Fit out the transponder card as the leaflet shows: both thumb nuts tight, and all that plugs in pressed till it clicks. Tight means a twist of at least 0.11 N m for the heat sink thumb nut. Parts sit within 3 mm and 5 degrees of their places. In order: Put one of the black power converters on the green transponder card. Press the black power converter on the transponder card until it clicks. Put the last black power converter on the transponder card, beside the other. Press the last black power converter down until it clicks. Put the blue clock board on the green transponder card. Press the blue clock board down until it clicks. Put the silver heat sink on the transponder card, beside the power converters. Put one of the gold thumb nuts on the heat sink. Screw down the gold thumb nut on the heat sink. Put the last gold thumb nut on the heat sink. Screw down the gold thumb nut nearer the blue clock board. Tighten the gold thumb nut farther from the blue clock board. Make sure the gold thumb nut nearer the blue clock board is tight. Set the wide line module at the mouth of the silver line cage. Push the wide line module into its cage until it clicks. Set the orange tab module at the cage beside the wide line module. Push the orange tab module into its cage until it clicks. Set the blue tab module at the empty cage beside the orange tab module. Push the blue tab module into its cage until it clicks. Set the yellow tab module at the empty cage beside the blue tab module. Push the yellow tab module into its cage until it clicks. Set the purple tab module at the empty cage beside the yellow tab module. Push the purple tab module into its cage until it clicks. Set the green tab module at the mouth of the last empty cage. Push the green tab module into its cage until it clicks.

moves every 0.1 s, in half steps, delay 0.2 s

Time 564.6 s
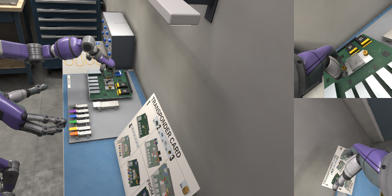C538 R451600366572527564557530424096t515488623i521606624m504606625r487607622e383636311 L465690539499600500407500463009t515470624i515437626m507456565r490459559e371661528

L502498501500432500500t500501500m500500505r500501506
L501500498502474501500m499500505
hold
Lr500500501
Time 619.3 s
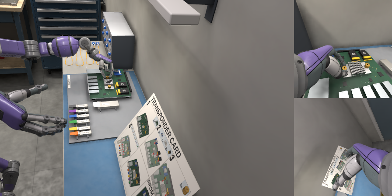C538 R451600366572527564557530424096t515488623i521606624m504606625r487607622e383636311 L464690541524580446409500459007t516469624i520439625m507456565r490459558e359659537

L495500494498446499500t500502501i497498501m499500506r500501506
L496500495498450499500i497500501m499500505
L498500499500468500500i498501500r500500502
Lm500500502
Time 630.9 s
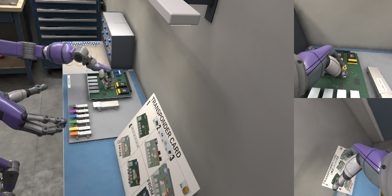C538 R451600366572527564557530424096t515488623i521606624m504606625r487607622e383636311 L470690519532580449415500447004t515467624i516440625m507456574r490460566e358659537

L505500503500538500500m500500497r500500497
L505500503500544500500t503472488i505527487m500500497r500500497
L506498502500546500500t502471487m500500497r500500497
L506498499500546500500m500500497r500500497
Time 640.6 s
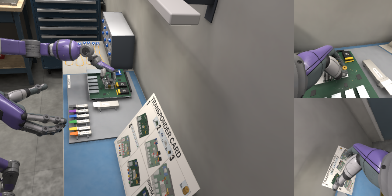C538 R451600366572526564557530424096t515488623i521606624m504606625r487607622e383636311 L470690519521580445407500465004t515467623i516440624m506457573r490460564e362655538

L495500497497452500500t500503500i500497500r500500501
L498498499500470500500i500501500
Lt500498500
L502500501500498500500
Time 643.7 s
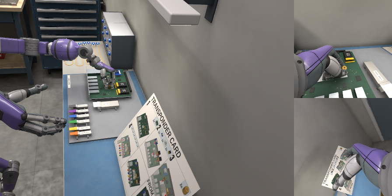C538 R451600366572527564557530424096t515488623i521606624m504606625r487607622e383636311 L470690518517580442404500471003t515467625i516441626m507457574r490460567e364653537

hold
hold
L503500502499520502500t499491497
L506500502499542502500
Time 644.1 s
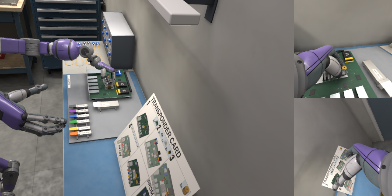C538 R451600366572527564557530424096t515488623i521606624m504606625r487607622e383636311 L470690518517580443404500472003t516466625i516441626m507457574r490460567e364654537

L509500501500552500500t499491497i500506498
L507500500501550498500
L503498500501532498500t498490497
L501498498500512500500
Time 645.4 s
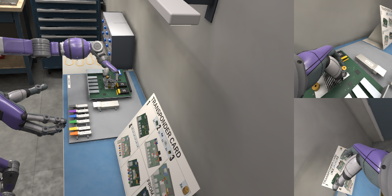C538 R451600366572527564557530424096t515488623i521606624m504606625r487607622e383636311 L470690518494580440401500511006t513468622i515436624m507457574r490460567e381648527

Lt501503501i500499501
Lt502504502
hold
hold
hold
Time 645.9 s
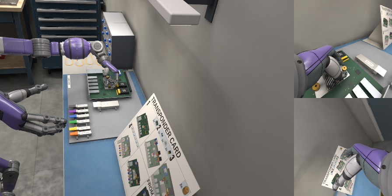C538 R451600366572527564557530424096t515488623i521606624m504606625r487607622e383636311 L471690518494580440401500511012t514472624i515433625m507457574r490460567e381648527

L498502503500478500500t500499500i500501500
L495502504502456501500
L490500500500448500500
L492500497498448499500i500501500e430504543
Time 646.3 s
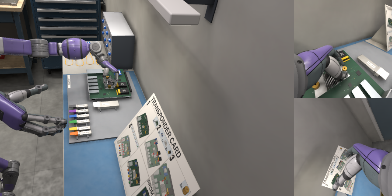C538 R451600366572527564557530424096t515488623i521606624m504606625r487607622e383637311 L471690519503580441400499495012t515472625i515433626m507457574r490460567e373652532

L495500497498448499500e446494535
L493500495500448500500
L493500495498448499500
L496500495498450499500
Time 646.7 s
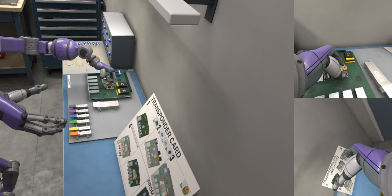C538 R451600366572527564557530424096t515488623i521606624m504606625r487607622e383637311 L470690519525581446410500457011t515472624i515434626m507457574r490460567e360652540

L500498497498470499500
hold
hold
hold
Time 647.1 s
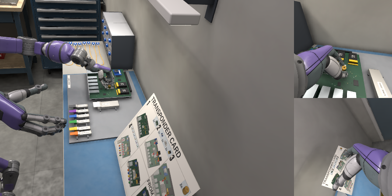C538 R451600366572527564557530424096t515488623i521606624m504606625r487607622e383636311 L470690518538580453422500437011t515472624i515434626m507457574r490460567e358654540

hold
Lt500497500i500503500
L499500502t500495500i500506500
Lt500495500
L500500500500502500500t500499500i500502500
Lt501491497i501508497m500500499r500500498
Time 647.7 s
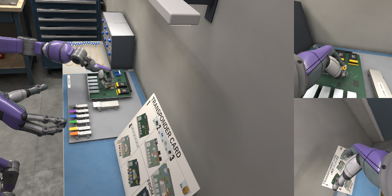C538 R451600366572527564557530424096t515488623i521606624m504606625r487607622e383636311 L470690518538580453422500437006t515468625i515439626m507457574r490460567e358654540

Lt502480493i503519493m500500497r500500497
L500500500500502500500t503471487i505528486r500500497
Lt503471487m500500497r500500497
L502500501500502500500i506528487m500500497r500500497
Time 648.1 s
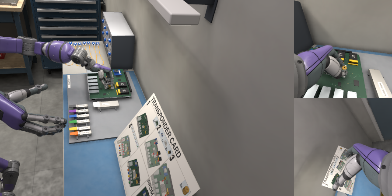C538 R451600366572527564557530424096t515488623i521606624m504606625r487607622e383636311 L470690518537580453421500438002t515466624i516441625m507457571r490460564e358654540

Lt505473489i504527487m500500497r500500497
L503500495500502500500t507474489m500500497r500500497
L503500495
Lt507475489i504523489m500500497r500499497
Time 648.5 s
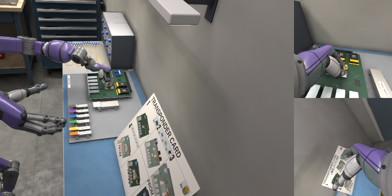C538 R451600367572527564557530424096t515488623i521606624m504606625r487607622e383636311 L469690519537580453421500439000t512464623i516443624m507457568r490460560e358654540

Lt507477490i504521490m500500497
Lt507478491i503520491m500500497r500499498
Lt507479492i503519492m500499498r500499498
L503500495500506500500
L506500495500522500500m500499499r500499499
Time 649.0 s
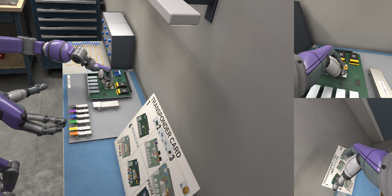C538 R451600367572527564557530424096t515488623i521606624m504606625r487607622e383636311 L469690519536580453421500439000t513464623i518443625m507457564r490459557e358654541

L508500496500540500500t507481492i504518492r500499500
L510500497498550499500t506481493i503517493
L509500494498548499500t505482493i502517493
L508496489498532499500t503479492i501519492
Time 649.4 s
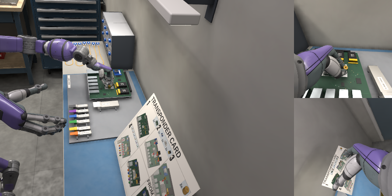C538 R451600367572527564557530424096t515488623i521606624m504606625r487607622e383636311 L469691520526581447410500456000t516465623i519443625m507455563r490457556e361651540

Lt504478491i503518492
hold
Lt506485494i501518491
Lt505489496i502512495
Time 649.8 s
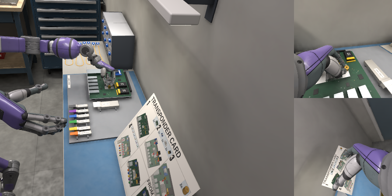C538 R451600367572527564557530424096t515488623i521606624m504606625r487607622e383636311 L470690520516580442404500473000t514460622i517445624m507455563r490457556e364651539

L502500487498500499500t502497499i501504499
L502500487498498499500t500501500i500499500
L502500487i500499500
L502500487500498500500t501501500i500499500
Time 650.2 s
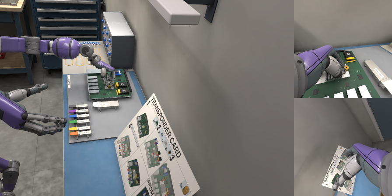C538 R451599367572527564557530424096t515488623i521606624m504606625r487607622e383636311 L470690520517580442404500472000t513461622i516444624m507455563r490457556e363651539

L503500490500498500500t502502500i500499500
L501502491500494500500t503504500i500498499
L499502492500480500500t504504500i500498499
L496502492499464502500t505503500
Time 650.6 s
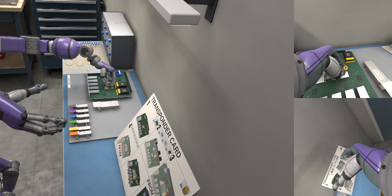C538 R451600367572527564557530424096t515488623i521606624m504606625r487607622e383636311 L470690519518580443405500470001t510464622i516441625m507455563r490457556e363651539

L495502494499452502500t505501500
L495502497500450500500
L498498499500468497500t500499500i500501500
Lt500498501m499501511r500503509
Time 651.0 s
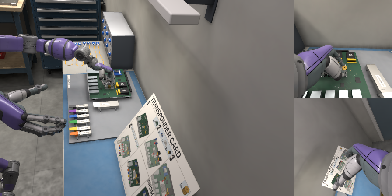C538 R451600366572527564557530424096t515488623i521606624m504606625r487607622e383636311 L470690518533580450417499445006t515467622i516438624m507455563r490457556e358652541

Lt501490498i501509497m499501508r500502507
Lt502489497i502510497m500500503r500500502
Lt501496499i500502500m500500497r500500497
Lt501498500i500499501r500500497
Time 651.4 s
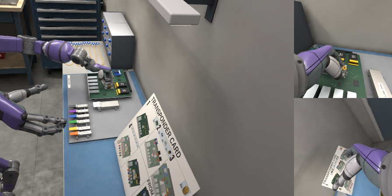C538 R451600366572527564557530424096t515488623i521606624m504606625r487607622e383636311 L470690518538580453422500437003t515467623i516440623m506457571r490459563e358653541

Lt500499500m500500497r500499497
Lt501497500i500501500
Li500502500m500499499r500499500
L501502498t501490498i501508498
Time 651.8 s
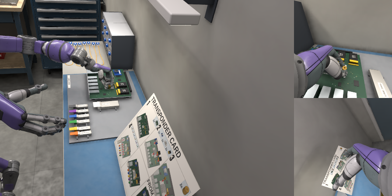C538 R451600366572527564557530424096t515488623i521606624m504606625r487607622e383636311 L470690519538580453422500437005t515468624i516440624m506456566r490458558e358653541

Lt502483495i502514495m500499500r499500500
L501502498500502500500t502479492i503518493m500499498r500500498
Lt503478491i504519492r500499498
Lt503477491i504520491m500500498r500499498
L502502497500502500500
Lt504479492i499521491m500500499
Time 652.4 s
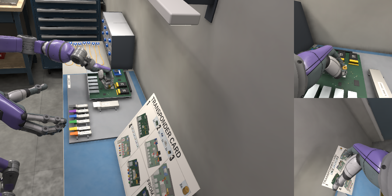C538 R451600367572527564557530424096t515488623i521606624m504606625r487607622e383636311 L469690519538580453422500438001t514464623i519441624m506455564r490457557e358652541

L505500493500506500500
L505500496500526500500
L508504499500548500500t507479492
L510504500500556500500
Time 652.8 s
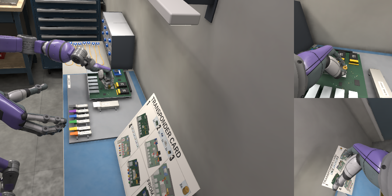C538 R451599366572527564557530424096t515488623i521606624m504606625r487607622e383636311 L469690519535580451419500441001t513464623i516441624m506455563r490457556e358651541

L510502497500558500500
L509500494500554500500t502478491i503518492
L510500493498554499500
L509500491498554499500
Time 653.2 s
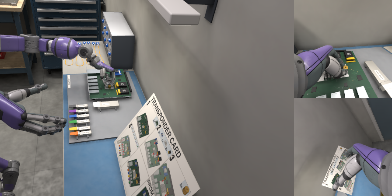C538 R451600367572527564557530424096t515488623i521606624m504606625r487607622e383636311 L470691520514580442403499477002t518466624i516443624m506455563r490457556e367650537

L505498489500542500500
L503498492500520500500
hold
L500498493t499476490
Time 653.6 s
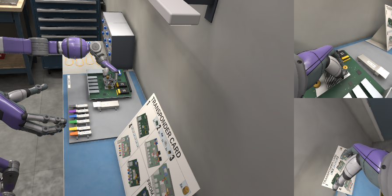C538 R451600367572527564557530424096t515488623i521606624m504606625r487607622e383636311 L470691519495580440400500509002t518466624i516442624m506455563r490457556e380647528

L500498493500502500500
Lt500488496i502510496
L500500493500500500500t501500500i500501500
L500500493500498500500t501501500i500499500
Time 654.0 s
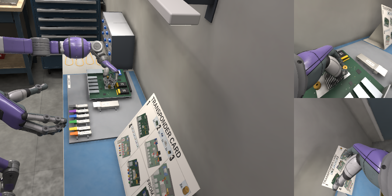C538 R451600367572527564557530424096t515488623i521606624m504606625r487607622e383636311 L470690519494580440400500510002t517466624i516442624m506455563r490457556e380647528

L501500496500498500500t501501500i500499500
L498500499500498500500t501501500i500499500
L500500500500496500500t501502500i500498500
L499500502500488500500t500503500i500497500
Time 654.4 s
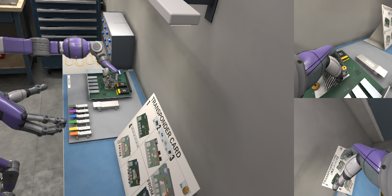C538 R451600366572527564557530424096t515488623i521606624m504606625r487607622e383636311 L470690518495580440400500508006t518468624i516439624m506455563r490457556e379648529

L497500500500474500500t500502500i500498500
L494500501500462500500t499502500m500500502r500501502e441508542
L493500500500456500500t498502500i499499501m500502504r500501505
L494500498498454499500i499498501m500501507r500501505
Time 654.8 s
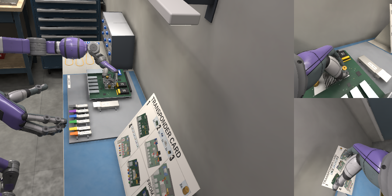C538 R451600366572527564557530424096t515488623i521606624m504606625r487607622e383637311 L470690519506580441401500490010t518471624i516437624m506455563r490457556e370650535

L495502497498452499500t498501500m500500504r500501505
L495500497497450500500i500499500m500500503r500501505
L493500495497452500500i500499500m500500502r500501504
L497498498498462499500
